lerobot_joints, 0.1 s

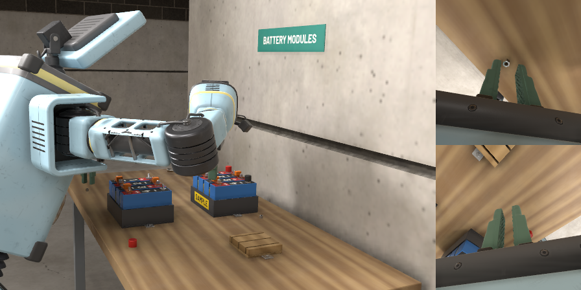R joints 117 81 -72 126 101 -105 93, 370 -385 197, 0 0 -100, -73 -68 0, 13. L joints 126 69 -113 132 -98 77 -91, 372 301 40, 0 0 -100, 44 -90 0, 23. Torso joints 401. Base. Camera -467 -1329 495, 66 73 -17, 74 -67 3
{"right_j1.pos": 117.4, "right_j2.pos": 81.2, "right_j3.pos": -72.0, "right_j4.pos": 125.7, "right_j5.pos": 101.0, "right_j6.pos": -104.9, "right_j7.pos": 93.2, "right_grip.pos": 12, "left_j1.pos": 125.9, "left_j2.pos": 68.9, "left_j3.pos": -113.2, "left_j4.pos": 131.6, "left_j5.pos": -97.7, "left_j6.pos": 76.9, "left_j7.pos": -91.0, "left_grip.pos": 21, "t1.pos": 400.7, "forward.pos": 0.0, "left.pos": 0.0, "turn_left.pos": 0.0}

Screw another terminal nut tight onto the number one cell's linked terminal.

{"right_j1.pos": 117.4, "right_j2.pos": 81.2, "right_j3.pos": -72.0, "right_j4.pos": 125.6, "right_j5.pos": 101.0, "right_j6.pos": -104.9, "right_j7.pos": 93.2, "right_grip.pos": 12, "left_j1.pos": 122.8, "left_j2.pos": 68.6, "left_j3.pos": -114.1, "left_j4.pos": 131.4, "left_j5.pos": -101.0, "left_j6.pos": 74.8, "left_j7.pos": -84.1, "left_grip.pos": 21, "t1.pos": 401.0, "forward.pos": 0.0, "left.pos": 0.0, "turn_left.pos": 0.0}
